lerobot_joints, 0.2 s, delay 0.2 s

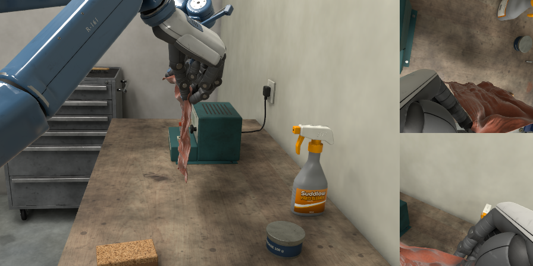R joints 61 29 -43 107 55 -86 53, 765 -23 301, -8 37 -92, 98 19 -1, 0, tips 21 58 178, 35 74 178, 8 74 179, -14 61 79, -31 60 72. L joints 104 48 -112 82 146 -74 74, 724 174 304, -49 -85 -17, -27 -4 96, 0, tips 20 -57 177, 23 -75 179, 9 -64 89, -14 -61 80, -31 -59 72. Torso joints 468. Camera 762 -856 469, 3 95 -30, 100 -2 4
{"right_j1.pos": 60.9, "right_j2.pos": 28.5, "right_j3.pos": -42.9, "right_j4.pos": 106.5, "right_j5.pos": 54.9, "right_j6.pos": -85.7, "right_j7.pos": 53.1, "right_grip.pos": 0, "right_thumb_x.pos": 21.1, "right_thumb_y.pos": 58.2, "right_thumb_z.pos": 177.9, "right_index_x.pos": 34.6, "right_index_y.pos": 74.1, "right_index_z.pos": 178.2, "right_middle_x.pos": 8.3, "right_middle_y.pos": 73.9, "right_middle_z.pos": 179.4, "right_ring_x.pos": -14.1, "right_ring_y.pos": 61.0, "right_ring_z.pos": 79.2, "right_little_x.pos": -31.1, "right_little_y.pos": 59.6, "right_little_z.pos": 72.2, "left_j1.pos": 104.1, "left_j2.pos": 47.9, "left_j3.pos": -111.9, "left_j4.pos": 82.1, "left_j5.pos": 145.7, "left_j6.pos": -74.4, "left_j7.pos": 74.2, "left_grip.pos": 0, "left_thumb_x.pos": 20.4, "left_thumb_y.pos": -57.1, "left_thumb_z.pos": 176.9, "left_index_x.pos": 23.2, "left_index_y.pos": -74.9, "left_index_z.pos": 178.9, "left_middle_x.pos": 9.1, "left_middle_y.pos": -64.3, "left_middle_z.pos": 88.8, "left_ring_x.pos": -14.2, "left_ring_y.pos": -61.2, "left_ring_z.pos": 79.6, "left_little_x.pos": -31.0, "left_little_y.pos": -59.1, "left_little_z.pos": 72.1, "t1.pos": 467.8}

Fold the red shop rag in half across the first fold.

{"right_j1.pos": 61.1, "right_j2.pos": 28.4, "right_j3.pos": -42.8, "right_j4.pos": 106.0, "right_j5.pos": 55.1, "right_j6.pos": -85.7, "right_j7.pos": 52.8, "right_grip.pos": 0, "right_thumb_x.pos": 23.3, "right_thumb_y.pos": 78.3, "right_thumb_z.pos": 170.3, "right_index_x.pos": 32.1, "right_index_y.pos": 65.8, "right_index_z.pos": 174.9, "right_middle_x.pos": 7.6, "right_middle_y.pos": 62.2, "right_middle_z.pos": 173.8, "right_ring_x.pos": -14.7, "right_ring_y.pos": 61.1, "right_ring_z.pos": 79.0, "right_little_x.pos": -30.4, "right_little_y.pos": 59.2, "right_little_z.pos": 72.2, "left_j1.pos": 91.0, "left_j2.pos": 42.9, "left_j3.pos": -99.3, "left_j4.pos": 68.1, "left_j5.pos": 150.7, "left_j6.pos": -93.6, "left_j7.pos": 83.7, "left_grip.pos": 0, "left_thumb_x.pos": 22.3, "left_thumb_y.pos": -74.0, "left_thumb_z.pos": 171.5, "left_index_x.pos": 26.2, "left_index_y.pos": -56.0, "left_index_z.pos": 171.9, "left_middle_x.pos": 9.2, "left_middle_y.pos": -64.3, "left_middle_z.pos": 88.8, "left_ring_x.pos": -14.3, "left_ring_y.pos": -61.6, "left_ring_z.pos": 79.2, "left_little_x.pos": -30.4, "left_little_y.pos": -59.1, "left_little_z.pos": 72.1, "t1.pos": 468.4}
